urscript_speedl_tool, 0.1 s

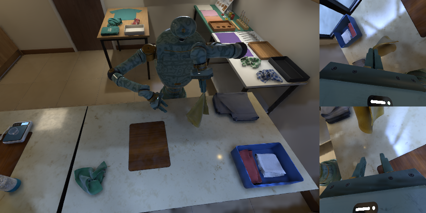R 36 804 608, 67 74 -11, -14 -2 -99, 41. L 245 585 570, 24 86 -44, -68 47 56, 2. Base. Camera 981, 0 79 61, 100 1 0

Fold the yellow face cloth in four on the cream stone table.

speedl(in_tool([0.072, 0.020, 0.048, -0.12, 0.41, 0.15]), a=5) # right
rq_move(160) # right
speedl(in_tool([0.027, -0.018, 0.018, -0.03, -0.18, -0.42]), a=5) # left
rq_move(253) # left
set_base([0.000, 0.000, 0.00])
